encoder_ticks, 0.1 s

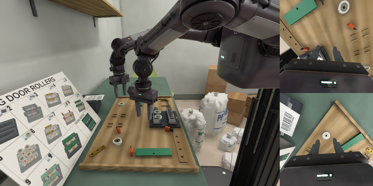R joints 101 12 -125 51 -70 28 -4, 637 -170 902, 0 0 -100, -70 -71 0, 45. L joints 107 20 -117 95 -68 14 44, 487 79 903, -1 0 -100, 87 -50 -1, 45. Torso joints 709. Base. Camera 459 624 1221, 7 -93 -36, -100 -7 -4
3198,2186,626,2633,1252,2372,1999,45,3268,2281,718,3131,1272,2210,2546,45,709,0,0,2048

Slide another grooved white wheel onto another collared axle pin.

3200,2187,627,2635,1251,2371,1999,45,3269,2295,689,3049,1276,2238,2452,45,708,0,0,2048
